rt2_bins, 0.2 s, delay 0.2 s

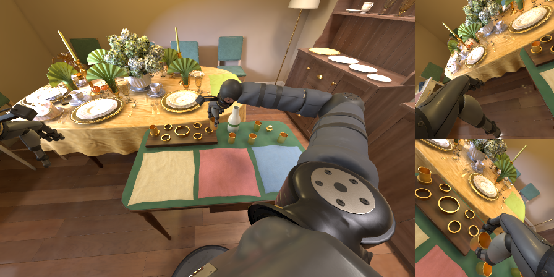R 510 -396 950, -1 0 -100, 94 -35 -1, 30, tips 16 22 124, 25 68 126, 7 68 125, -10 43 55, -22 42 51. L 642 160 1023, 0 0 -100, -97 26 0, 96, tips 15 12 123, 21 -106 124, 4 -106 125, -13 -107 122, -28 -104 102. Base. Head -38 45. Camera 116 -50 1356, 56 -43 -71, -61 -79 0

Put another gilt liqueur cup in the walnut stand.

0 157 146 128 127 127 137 213 128 128 128 128 128 128 128 128 128 128 128 128 128 128 128 128 128 128 128 128 128 0 128 128 128 128 128 128 128 128 128 128 128 128 128 128 128 128 128 128 128 128
